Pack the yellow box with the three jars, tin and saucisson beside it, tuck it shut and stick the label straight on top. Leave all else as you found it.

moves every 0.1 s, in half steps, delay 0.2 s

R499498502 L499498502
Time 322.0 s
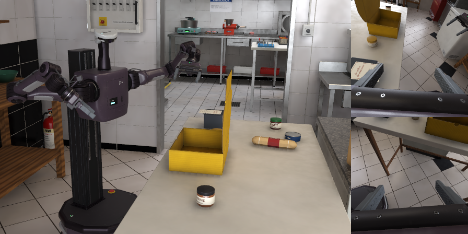C516 R407627698573568510522491403110e305611740 L511603793476550417403489522110e492608906

hold
R499492502e501492498 L497492501e500494500
R499484502e501484498 L497484501e500486500
R497478501e501478498 L498478503e500478500
R497472501e501472498 L498472503e500472500
R499466502e501468498 L499466502e504468497
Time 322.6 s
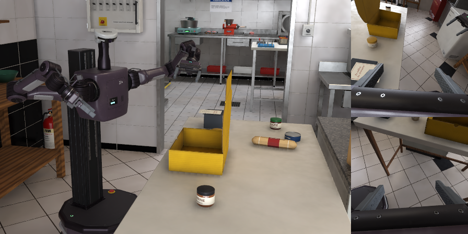C516 R407625698573568510522491403110e305609739 L511601793476550417403489522110e492607906

R498460503e501464498 L499460502e502464497
R499454502e503462495 L499456502e503462495
R499460502e502466497 L497460501e505464496
R499462502e502464497 L497460501e501464498
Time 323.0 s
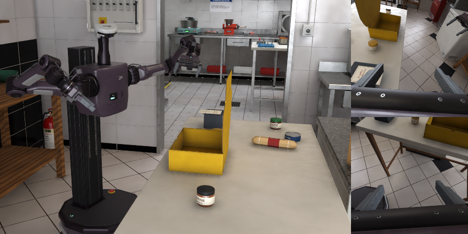C516 R407619698573568510522491403110e305602739 L511595793476550417403489522110e492600905

R499464502e501464498 L499464502e500466500
R499466502e501466498 L499466502e500468500
R499470502e501470498 L499472502e500470500
R497470501e501470498 L499470502e500470500
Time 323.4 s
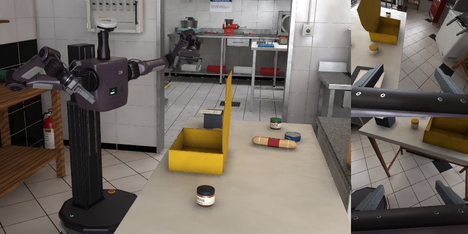C516 R407609698573568510522491403110e305595739 L511585793476550417403489522110e492592905

R497468501e501468498 L499468502e501470498
R499468502e501468498 L499468502e503468499
R499464502e501464498 L499464502e503464499
R499458502e501460498 L498458503e501460498
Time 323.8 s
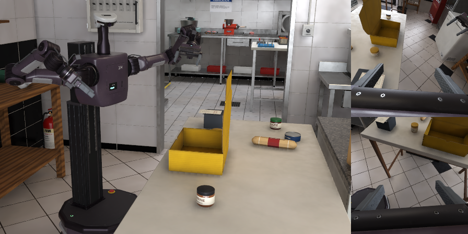C516 R407603698573568510522491403110e305588739 L511580793476550417403489522110e492585905

R498462503e501464498 L496462503e500464500
R498466503e501466498 L497464501e501466498
R499466502e501466498 L499466502e501466498
R497468501e501466498 L499468502e500468500
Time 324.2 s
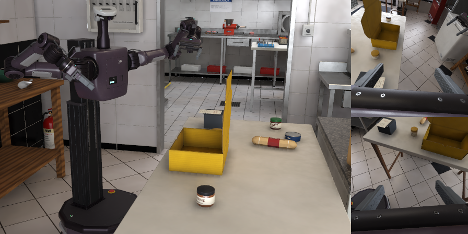C516 R407595698573568510522491403110e305580739 L511571793476550417403489522110e492577905

R497466501e501466498 L499466502e500466500
R499466502e501466498 L498466503e501466498
R499464502e501464498 L498464503e501466498
R499464502e501466498 L499464502e503466499
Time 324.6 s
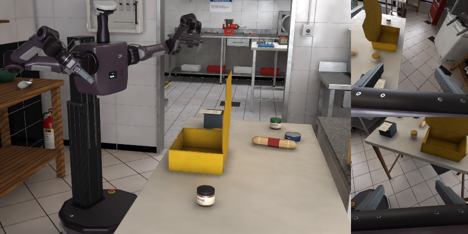C516 R407587698573568510522491403110e305572739 L511564793476550417403489522110e492569905

R499466502e501468498 L497466501e503466499
R499464502e501466498 L497464501e503464499
R498462503e501464498 L499462502e501464498
R496468503e501468498 L498468503e500468500
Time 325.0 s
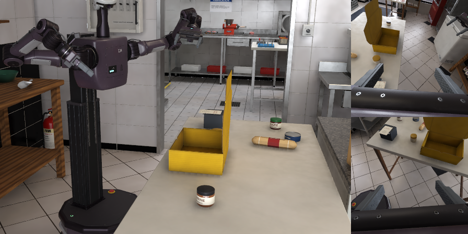C516 R407580698573568510522491403110e305565739 L511556793476550417403489522110e492562905

R497466501e501466498 L498468503e500468500
R499466502e501466498 L499466502e502466501
R499464502e501464498 L497464501e501464498
R499466502e501466498 L497466501e503466499
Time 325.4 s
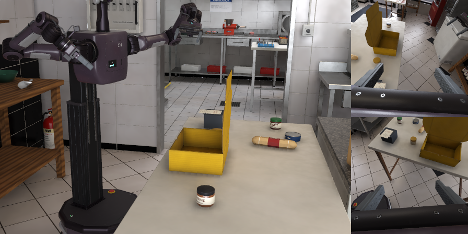C516 R407572698573568510522491403110e305557739 L511549793476550417403489522110e492554905

R499462502e502464497 L498462503e502464497
R499462502e501464498 L498464503e503464499
R498462503e501462498 L498462503e501464498
R498462503e501462498 L499460502e501462498
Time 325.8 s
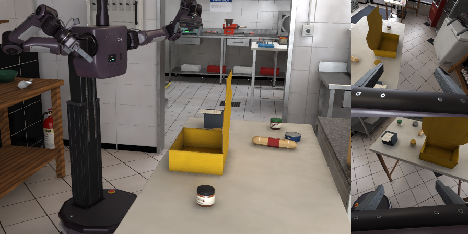C516 R407565698573568510522491403110e305550739 L511541793476550417403489522110e492547905

R496464503e501464498 L497462501e501462498
R497460501e502462497 L497460501e501462498
R499464502e501464498 L498464503e501466498
R499466502e502466497 L498466503e501468498
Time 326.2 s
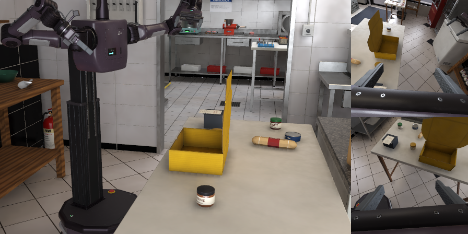C516 R407557698573568510522491403110e305542739 L511533793476550417403489522110e492539905

R499466502e501466498 L499468502e500466500
R499466502e501468498 L499466502e503466499
R498466503e501468498 L498466503e503466499
R496460503e501462498 L496460503e501462498
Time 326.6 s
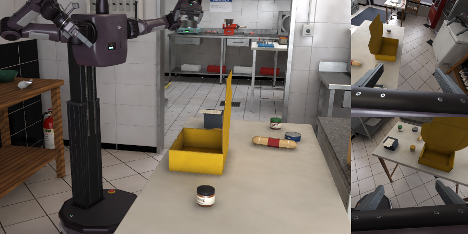C516 R407550698573568510522491403110e305534739 L511526793476550417403489522110e492531905

R496462503e501462498 L496462503e501464498
R499462502e502462497 L497462501e501464498
R499466502e502466497 L499466502e501466498
R499470502e501468498 L499468502e503468499
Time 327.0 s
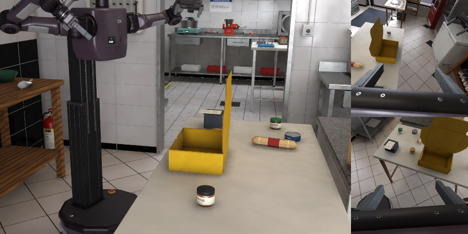C516 R407541698573568510522491403110e305526739 L511517793476550417403489522110e492523905

R499474502e499468502 L499474502e501468503
R498480503e499472502 L498480503e498474503
R496486503e500484500 L496488503e502486501
R496492503 L496494503e501494498
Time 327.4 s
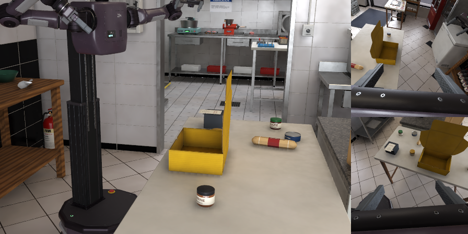C516 R407534697573568510522491403110e305519739 L512510793476550417403489522110e492516905

hold
R499498502
hold
hold
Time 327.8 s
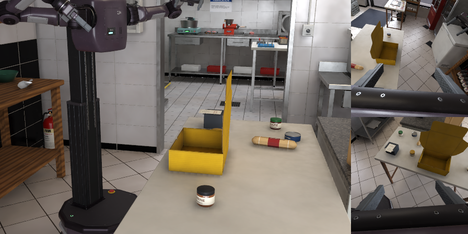C516 R407533698573568510522491403110e305517740 L511509793476550417403489522110e492514906

R510514494500506500473 L508518502502492501460
R525532484501512498500 L521540500503484499460
R543552473501518498500 L536564497504476500460
R552566465501524498500 L544582495506470501500
R558574462501528498500 L549592495508466502462
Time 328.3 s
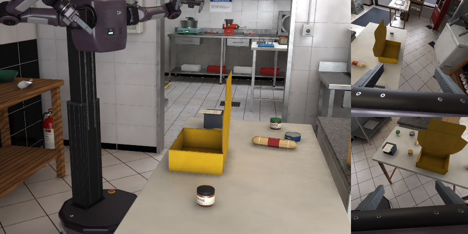C516 R410537696573568507518491402104e305518739 L514514793481551416402489516110e491516907

R559576460502530497500 L549594495508464502500
R558576459502530497500e520508456 L549594495509464500500
R557576461501528498500e528506447 L548594497509466500500
R558576459501528498500e533502441 L548594497507466499500
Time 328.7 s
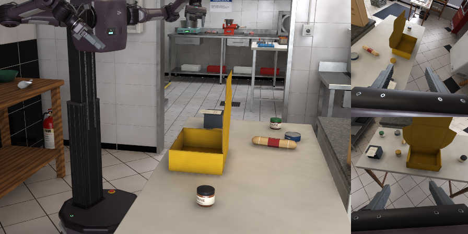C516 R423553687574567494498493400083e308520732 L524533791500556417401487491065e489520911

R558578459501530498500e540500438 L549594498506464501500
R558576459500530496500e550500436 L548594500508464502500
R557576461500528496500e555502435 L548594500509464500500
R555578460501528498500e565508429 L548594500509464500500
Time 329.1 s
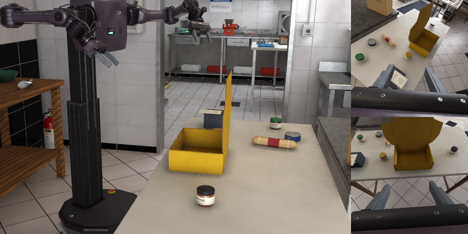C516 R436570678572566479477494403083e315521720 L536554790521560423407487465065e489524910

R555576460501530498500 L547592499509464500500
R557578461501530498500 L547592501509466500500
R557578461501528498500 L547592501506466501500
R557576461502528497500 L547592501506464501500e523528451
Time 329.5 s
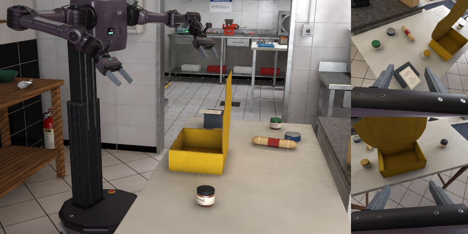C516 R448587669568565465457496410083e329522706 L547576789540566436421490440065e493530904

R556576462502528497500 L545594502509464500500
R554576461501528498500 L546592500509464500500
R550570464501526498500 L543592501507466499500
R541554472501520498500 L542590503507466499500
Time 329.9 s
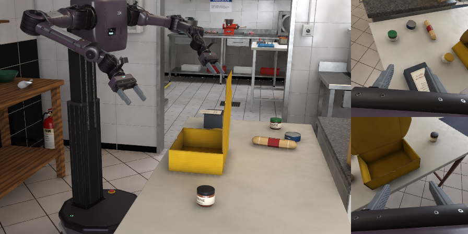C516 R461604660560565453439499421083e349526695 L557597789554570453439493421065e498536894

R528536483501514498500 L539582504506468501500
R513518493498508499500 L530564503506474501500
R502502501498504499500 L519544504504482500500
L508520502
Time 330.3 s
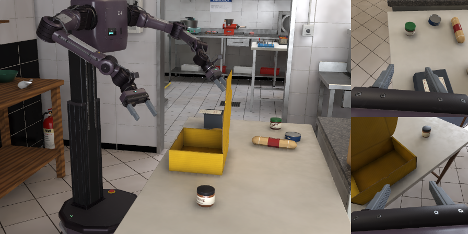C516 R471617653553565445427500431083e365532691 L567617789563572472462498408065e501545881

L501504503500498500500
hold
hold
hold
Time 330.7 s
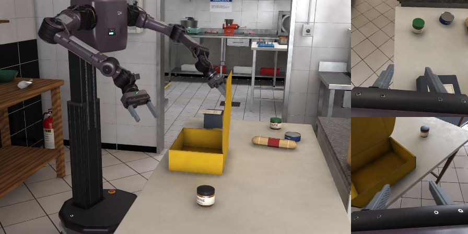C516 R471618653552564443426500433083e366533691 L570623789565573479469500405065e501548875

hold
hold
L498496503
hold
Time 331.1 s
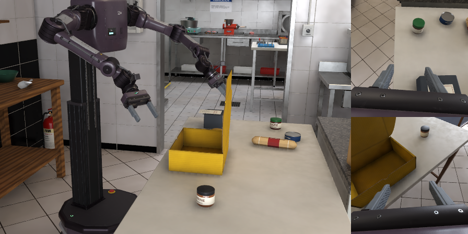C516 R471618653552564443426500433083e367533691 L570623789565573479469500405065e501548875

R498496503 L498498503
hold
hold
B501499500
B505497499
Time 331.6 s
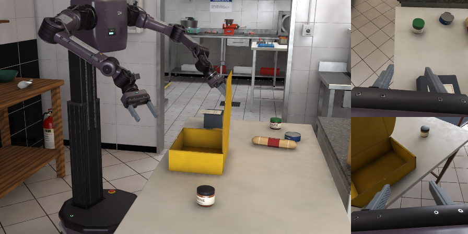C516 R471618653552564443426500433083e366533691 L570623789565573479469500405065e501548875

B511494499
B517491498
B523487497
B528484496
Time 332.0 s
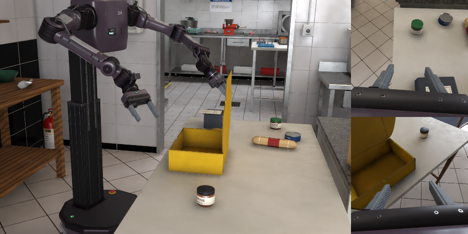C516 R471617651552564443426500433083e368533689 L571623787565573479469500405065e502548872

B532482496
B536480496
B540478496
B542476495
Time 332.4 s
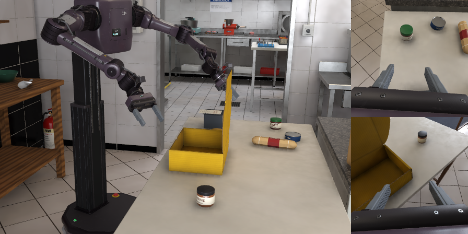C516 R478618636551564443425500434083e374533678 L579623770564573478468500405065e510548859

B545475494
B547474494
B548473495
B548473495
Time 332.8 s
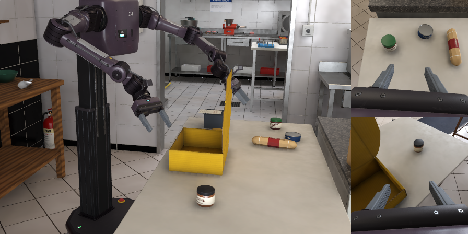C516 R485617619550564442424500435083e382533660 L588623752564573477467500406065e521548840

B547473494
B546474494
B544475495
B542477495
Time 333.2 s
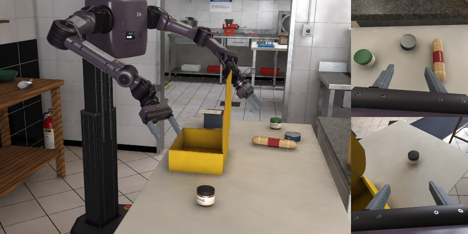C516 R495618593549564441423500436083e392533639 L601623724564573476465500406065e534548816

B539478495
B536480495
B531482496
B526485497
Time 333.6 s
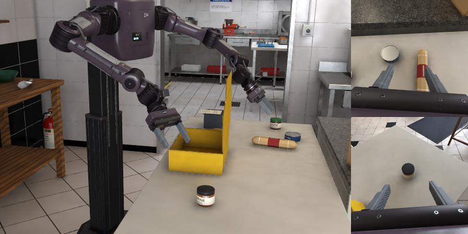C516 R502618574548564440422500437083e399533621 L610623703563573475463500407065e545548796

B521488498
B516491498
B510495499
B505498499
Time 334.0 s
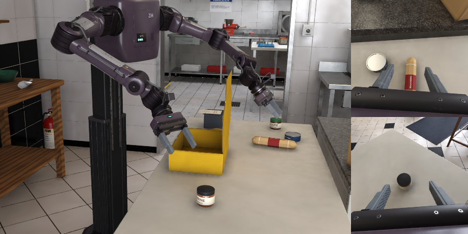C516 R506618562548564440422500438083e404533609 L615623690563573475463500407065e552548783

hold
hold
hold
hold
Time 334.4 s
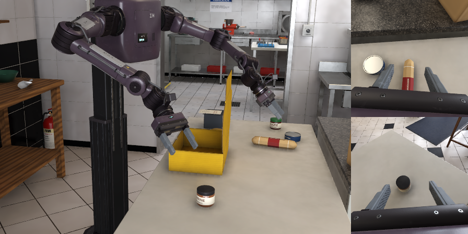C516 R507617560548564440421500438083e406533606 L616623688563573474462500407065e553548780

hold
R506514501 L491514504
R513528501 L479530509
R522546501 L467548514
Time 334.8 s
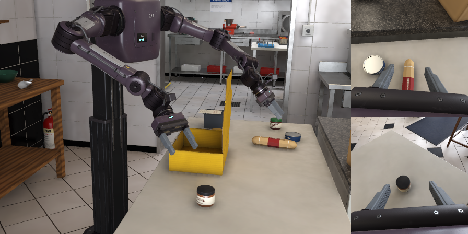C516 R507618560547564440421500438083e406533606 L616623688563573474462500407065e553548779

R530558501500498500500 L461558517
R530564501 L458564518
R528560500 L460562514500498500500
R522548501 L466548511
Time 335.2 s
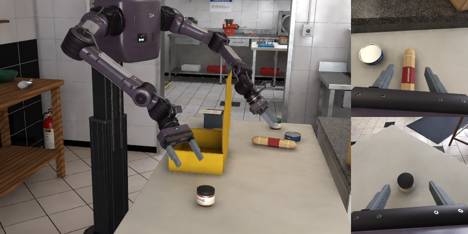C516 R513629559548564440422500438083e414538606 L609635691563573474462500407065e552551781

R515532502 L476532510
R505514503 L487516507
R501500503
R499496502
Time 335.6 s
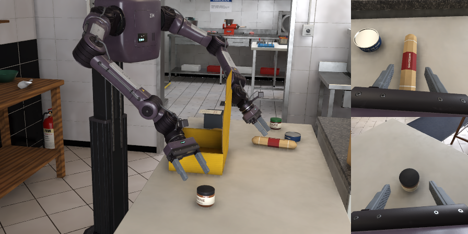C516 R517639559548564440422500437083e423544607 L603644692563573475463500407065e550555781

hold
L500500500
L511512497
L522524494
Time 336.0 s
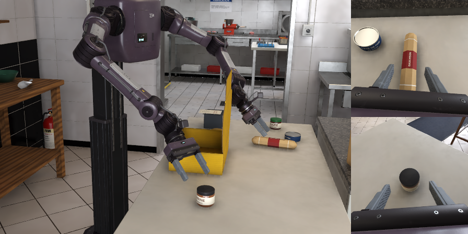C516 R518639559548564440422500437083e424545607 L603645693563573475463500407065e550556781

L531534490
L533540486
L528536491
L522524494
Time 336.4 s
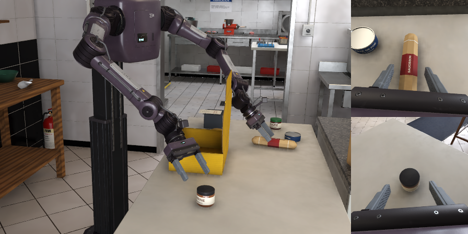C516 R518639559548564440422500437083e424545607 L608651690563573475463500407065e549558776

L510510499
L502502501
L500498504
L498498503500500500495
